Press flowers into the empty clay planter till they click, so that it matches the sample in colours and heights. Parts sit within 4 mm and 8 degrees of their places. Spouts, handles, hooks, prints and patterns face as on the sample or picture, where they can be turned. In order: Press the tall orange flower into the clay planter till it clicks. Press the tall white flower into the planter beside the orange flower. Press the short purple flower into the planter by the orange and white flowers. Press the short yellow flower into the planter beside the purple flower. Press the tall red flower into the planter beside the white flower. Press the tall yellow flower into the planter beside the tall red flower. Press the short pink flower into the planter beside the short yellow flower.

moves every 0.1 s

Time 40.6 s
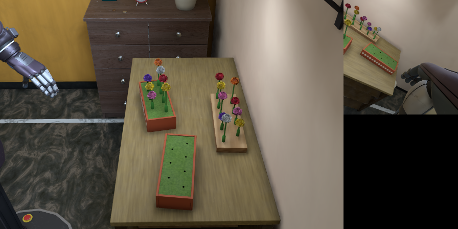C541 R406646449500600500597500474081t513490603i518589604m503590605r489590602l476588586e349608396

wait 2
Ri501500500r500491501l500498501
Rm501500500r500464495l502480506
Ri502500500m502500500r502446473l505455497
Rr502455456l506448474
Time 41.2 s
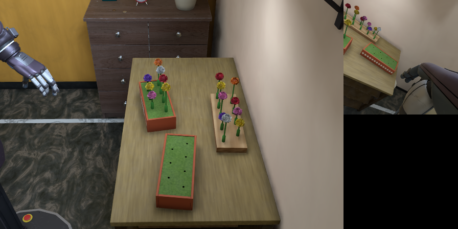C541 R406646448500600500597500474081t513490603i519589604m504590605r489555597l478568591e349608396

Rl504465460
hold
Rl500499486
Rr500500498l501500498
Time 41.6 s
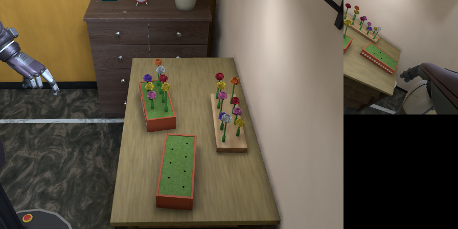C541 R406646448500600500597500474081t513489603i520589604m505590605r491533559l482532552e349608396

Rr500500498l501500498 B501502501
B502508503
R501500501r500500498 B505516507
Rl500500499 B508525510
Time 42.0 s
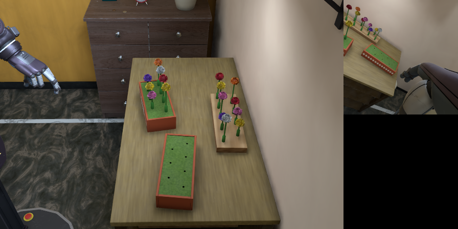C541 R407645451500600501597500475081t513489603i520589604m505590605r491533557l483532551e351608398

R502501504 B510534514
Rr500500499 B512541517
B514548520
Rr500501499 B516554522
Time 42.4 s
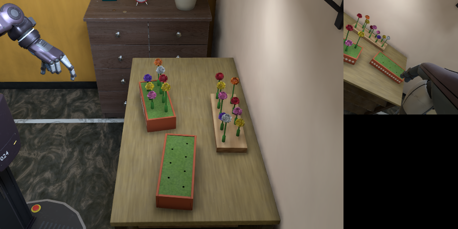C541 R415646470500600500598500479081t513489603i520589604m505590605r491533556l482532550e361608414

B517559524
B518564526
B519567527
B520569528
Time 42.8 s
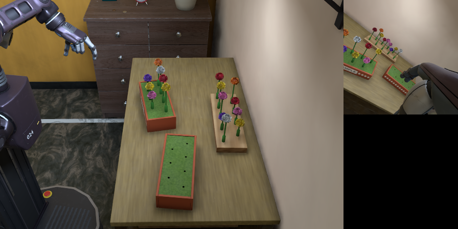C541 R427646499500600500599500486081t513489603i520589604m505590605r492534556l482532550e376608440

B521572529
B520572529
B520571529
B520569529
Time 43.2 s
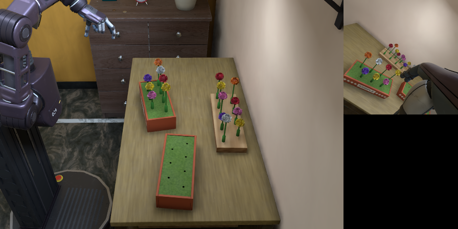C541 R437646534500600500600500495081t513489603i520589604m505590605r492534556l482532550e392608470

B519567528
B518563526
B517558524
B516553522
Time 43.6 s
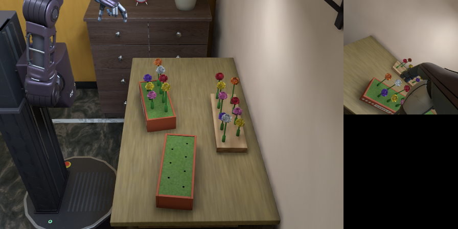C541 R443646566500600500600500502081t513489603i520589604m505590605r492534556l482532550e403608499

B514546519
B511539516
B509531513
B507523509
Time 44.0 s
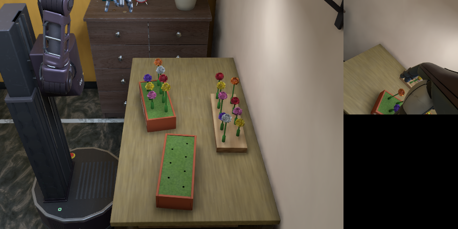C541 R446646587500600500600500507081t513489603i520589604m505590605r492534556l482532550e409608518

B505515506
hold
hold
hold
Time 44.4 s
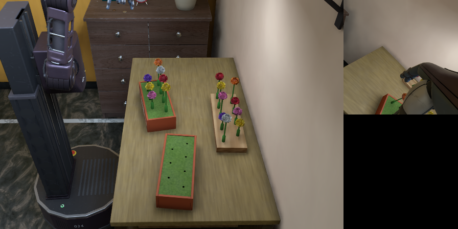C541 R447646592500600500600500508081t513489603i520589604m505590605r492534556l482532550e411608522

hold
hold
hold
hold
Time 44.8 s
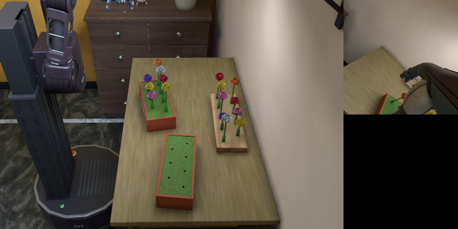C541 R446646591500600500600500508081t513489603i520589604m505590605r492534556l482532550e411608522

hold
R510503496t500510501i500487501m500489500
R522507492501501500500t500512501i500485501m500488500
R536513486503502499500t500512501i500487500m500488500
R545517482506504499500t500512500i500490500m500488500e520505482
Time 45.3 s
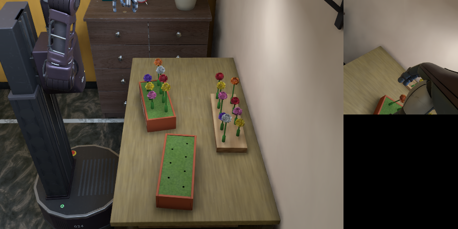C541 R454648588500600502600500507064t513500604i520575605m505578605r492534556l482532550e415609519

R551519479508505498500t500511500i500495500m500489500e523507479
R553520479509506498500t500506500i500495500m500495500e531512476
R552521479510507497500t500501500i501500500e532514475
R553522478512508497500t500508499i500495499m500496499r500500499l500501499e530516475
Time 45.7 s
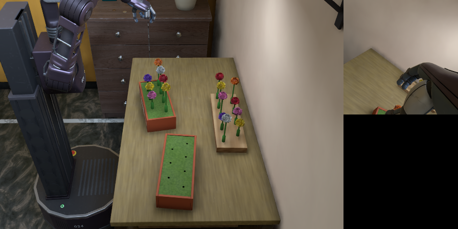C541 R475656580503599514600497499048t513509605i520569605m505570605r492534556l482532550e426613510

R552521478513509497500t500502500i500499500m500498500r500500499l500501500e530519474
R552520478513509497500t500509499i499495500m500495499l500500499e530521476
R552520479513509496500t500498500i500501500m500501500r500500501l500500501
R552520479514510496500i500501500m500501500
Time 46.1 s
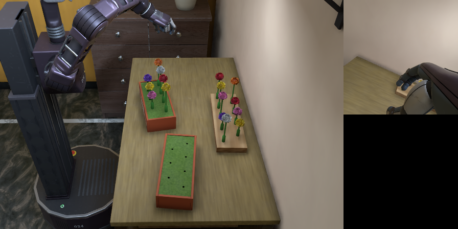C541 R494663572509595528599495488039t513515604i520566605m505566605r492534555l482533550e438621500

R551520479514510496500
R551520478514510496500
R552520478514510496500
R552519479514509496500r500500499e524530487
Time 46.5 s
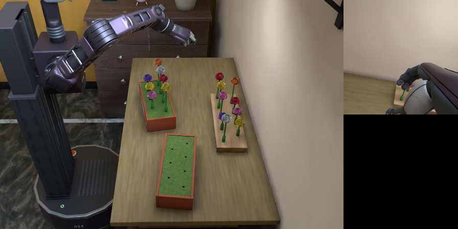C541 R517673563519587546596494472044t513512604i520568605m505568605r492534556l482533550e446630494

R552519479514509496500e524532489
R552519479513509496500
R552519479512509497500
R552518480512509497500
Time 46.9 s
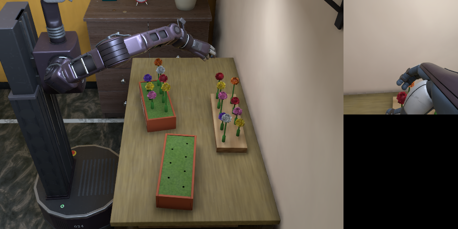C541 R539680554529576558591496460044t513511604i520568605m505568605r492534555l482533550e456642491

R552519480511508497500
R550518481510507497500
R545518483508505497500
R539516486506504497500
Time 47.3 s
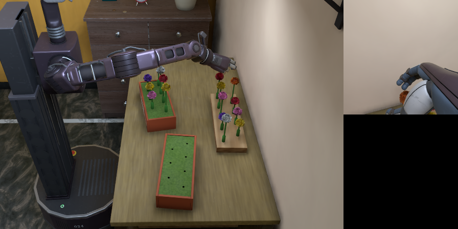C541 R559688546536567565587500451044t513511604i520568605m505568605r492534555l482533550e464656494

R528514490503503498500
R518511495
R509506498
hold
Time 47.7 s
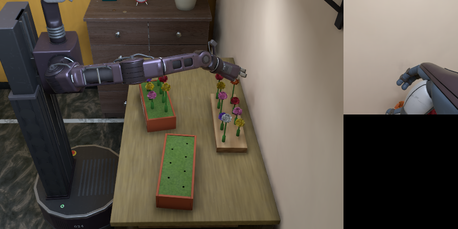C541 R568694542539564566586500449044t513511604i520568605m505568605r492534555l482533550e468664499

hold
hold
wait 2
R498498502
R498497502
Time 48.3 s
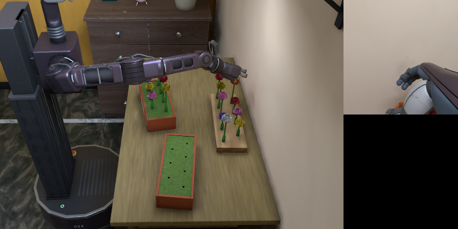C541 R568693542539564566586500449044t513511604i520568605m505568605r492534555l482533550e468664499

R498498502
hold
hold
hold
R497506499
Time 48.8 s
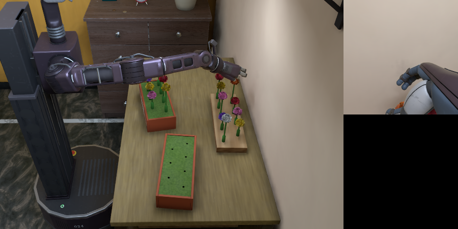C541 R568693543539564566586500449044t513511604i520568605m505568605r492534555l482533550e468663499

R495513496
R495519496
R497519499t500505500i500495500m500495500
R499515501
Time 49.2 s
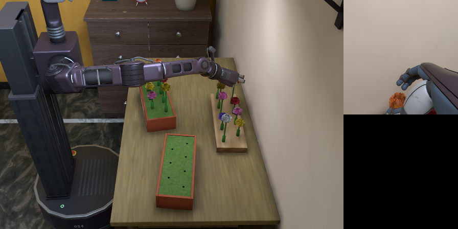C541 R567700541539564566586500449043t513512604i520567605m505567605r492534555l482533550e468665497

R499509502i500495500
Rt500503500i500499500m500499500l500500499
Rt500504500i500499500m500499500r500500498l500500498
Rt500501500i500499500r501500500l500500499
Rt500503500i500497500m500498500r500500499l501500499
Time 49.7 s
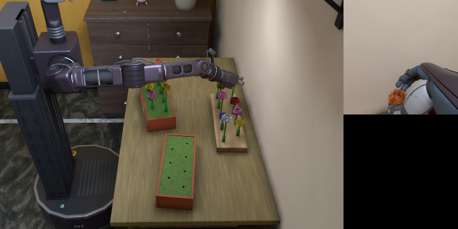C541 R567702542539564566586500449032t513518604i520562605m505563605r492534554l482533549e468666497

Rt500504500i500495500m500496500r500500501l501500501
Rm500496500
Rt500499500i500495500m500501500l500500501
Ri500495500m500501500
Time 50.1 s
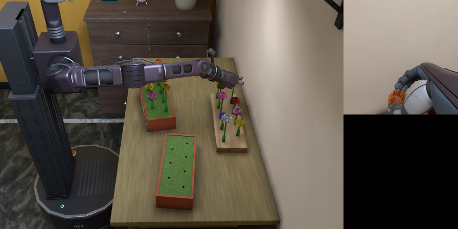C541 R567702542539564566586500449029t513518605i520557605m505562605r492534555l482533550e468666497

Ri500495500
Rt500503500i500500499m500498500
Rt500507499m500497499r500500499l500500499
R499497501i500501500r500500498l500500498
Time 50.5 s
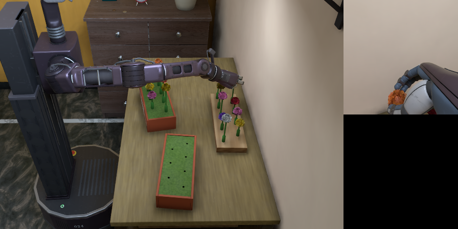C541 R567702542539564566586500449028t513518605i520556605m505561605r492534555l482533550e468666497

R499493501i500498500
R499487501r500500498l500500498
R499482501t500503500m500497500r500500498
R498478501l500501498
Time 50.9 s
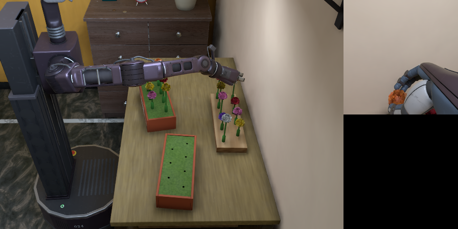C541 R567697542539564566586500449027t512519604i520556605m505561605r492534552l482533547e468665497

R498475501t501504500r500501498
R499479500
Rt501506499i499497500m500497499
R499497501
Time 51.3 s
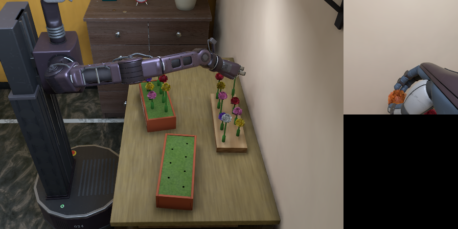C541 R567691541539564566586500449026t513520605i520556605m505561605r492535551l482534546e467662497

hold
hold
R499489501
R498476501
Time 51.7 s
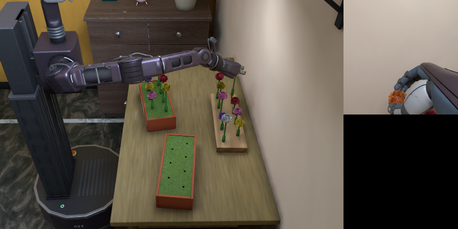C541 R567688541539564566586500449025t513520605i520556606m505560605r492535551l482534546e467662497

R497461499500499500500
R496453495
R492450486501498500500
R487453477501498499500
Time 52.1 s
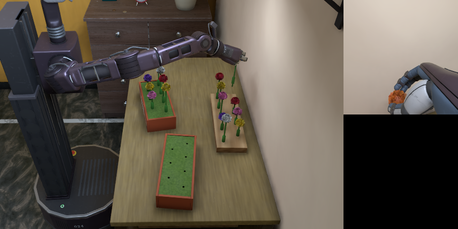C541 R565670538538564567587500450025t513520605i520556606m505560605r492535551l482534546e465656498

R482460466501497499500e484483474
R479468459500497499500
R476477455500497500500
R474484453500497500500
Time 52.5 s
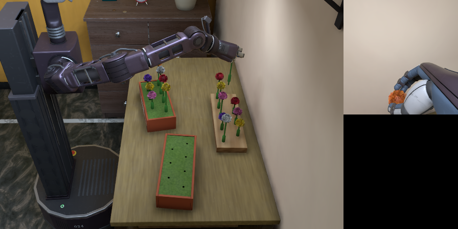C541 R558659523536563568588500453025t513520605i520555606m505560605r492535551l482534546e458651485

R471492453501497500500
R469499454501496500500
R467507456501496499500
R466514458500497499500
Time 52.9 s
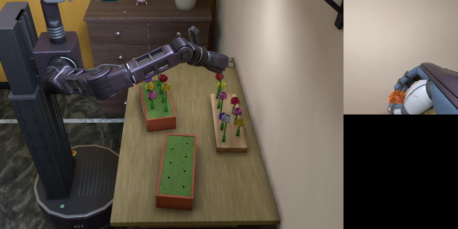C541 R544659503533562571591500458025t513520605i520555606m505560605r492535551l482534546e448654467

R465520461500497500500
R465524463500497500500
R466527465501496500500
R466529466
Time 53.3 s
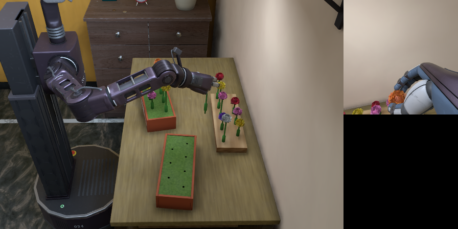C541 R531669487531561573592499461025t513520605i520555606m505560605r492535551l482534546e434664452

R466529467500497500500
R467528468500497500500
R471526471
R477524476
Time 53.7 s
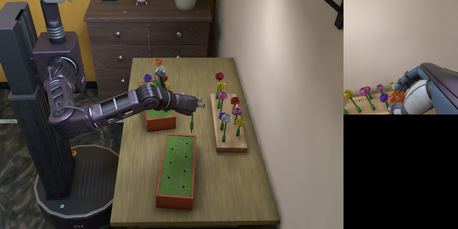C541 R518680475529561574593499464025t513520605i520555606m505560605r492535551l482534546e421674444

R484519483
R489515489
R495511495
R498508498
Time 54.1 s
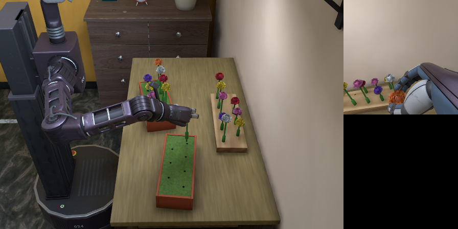C541 R514686470529561574593499464026t513520605i520556606m505560605r492535551l482534546e415678442

R500504501
R500502501500499500500
hold
hold
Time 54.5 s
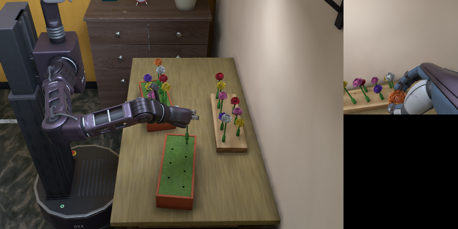C541 R514687470528561574594499465026t513519605i520556606m505561605r492535551l482534546e415679442

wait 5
R500501502
R500503502
R500505503
R500506502
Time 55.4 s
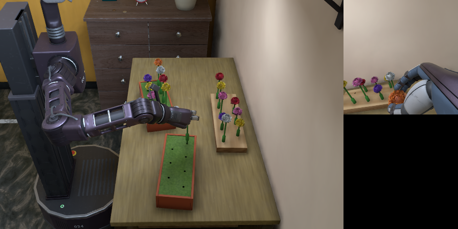C541 R515688471528561574594499465026t513519605i520556606m505561605r492535551l482534546e415679442

R500506501
R500506501
R500506501
R500506501
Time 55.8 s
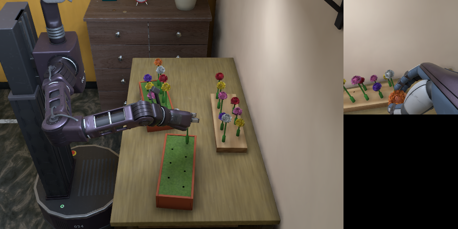C541 R515691471528561574594499465026t513519605i520556606m505561605r492535551l482534546e415679442

R500505500
R499505500
R499505501t499505499i500497499m500498500
R499505501
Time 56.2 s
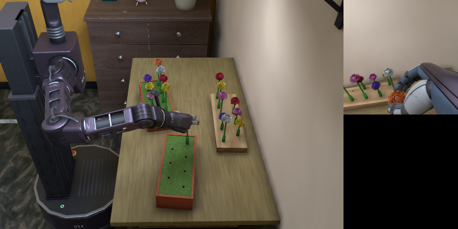C541 R515693470528561574594499465026t513519605i520556606m505561605r492535551l482534546e414680441

R500506501500500501500
R500499501500500500500
hold
hold
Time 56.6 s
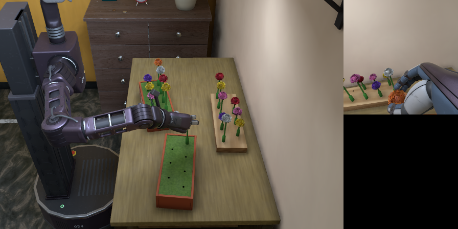C541 R515693470528561574594499465027t513519605i520556606m505561606r492535551l482534546e414680441

hold
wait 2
R500501501500500501500t499509499i499495499m500495499
R500502501t500514497i499492498m500492498r500500499l500500499
R500504501t500519495i498490497m500490497r500501498l500500498
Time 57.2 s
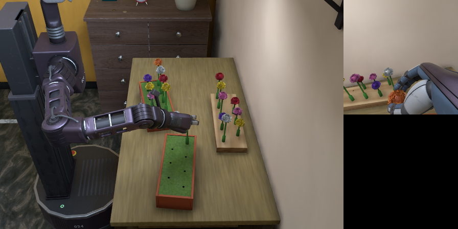C541 R515693470528561574594500465026t513520605i520555606m505561606r492535551l482534546e415680441

R500506501t500520494i498489497
R500508501r500501498l500501498
R500509501
R500509501r499501498
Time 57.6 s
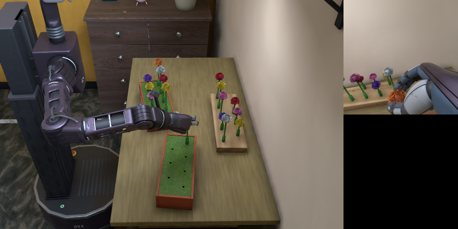C541 R515694470529560575594499465025t514521605i520556606m506560605r492536548l482535544e414680441

R501500501
R501500501500500501500
hold
hold
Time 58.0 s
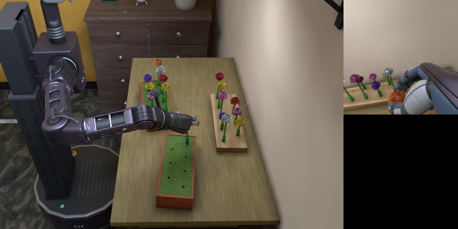C541 R515694470528560575594500465024t514521604i520556606m505561606r491536547l481535543e414680441

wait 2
R499499502
R499497502t499514496i499492497m500492497
Rt500505499i500497499m500497499
Rt500499500i500501500m500501500
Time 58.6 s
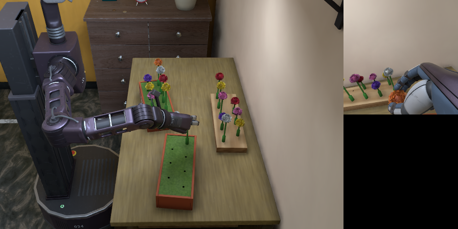C541 R515693470528560575594500465026t513520605i520556605m505561606r491536547l481535543e414680441

Rt501497500i500504500m500503500
Rt501495500i500505500m500505500
R500498501t500490500i500512500m500510500r500498502l500499503
R500499501t499492500i500510500m500509499r500499503
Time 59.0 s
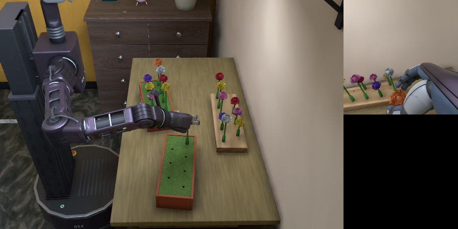C541 R515693471528560575594500465040t514514605i520564606m505569606r491535548l481534544e414680441

Rt499495500i500506500m500502500r500498506l501498504
Rm500497500r500500504l500500503
Rm500496500l501500501
Rr500500502l500500501
R499499501l501500501
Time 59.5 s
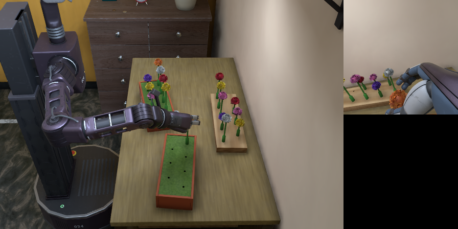C541 R515693471528560575594500465045t513511605i520568606m505568605r491534553l482533548e415680441

R500497501r500500502
R502487502499501500500l500500501
R506479503499503500500r500500501
R516479508499509501500
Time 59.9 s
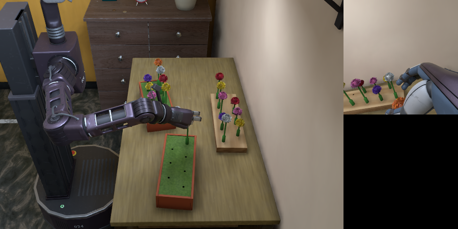C541 R517688471530561573593500462045t513511605i520568606m505568605r491534555l481533549e416679442

R527487512499515501500l501500501
R532494514499519501500
R529499513499520501500
R526502512499521501500l500499500
